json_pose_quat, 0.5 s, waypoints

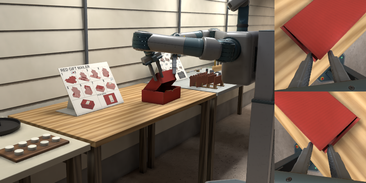R 552 -116 176, -18 34 -92, 51 -77 -38, 37. L 548 103 177, -17 -35 -92, -47 -79 39, 39. Base. Camera -547 1949 534, 55 -81 -21, -82 -57 0
{"right": {"position": [0.552, -0.116, 0.176], "rotation": [0.192, -0.940, -0.278, 0.041], "gripper": 0.037}, "left": {"position": [0.548, 0.103, 0.177], "rotation": [0.195, 0.946, -0.257, -0.037], "gripper": 0.039}, "base": [0.000, 0.000, 0.000]}

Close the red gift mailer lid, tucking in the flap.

{"right": {"position": [0.524, -0.113, 0.111], "rotation": [0.076, -0.940, -0.331, -0.034], "gripper": 0.040}, "left": {"position": [0.520, 0.099, 0.110], "rotation": [0.076, 0.946, -0.312, 0.032]}}
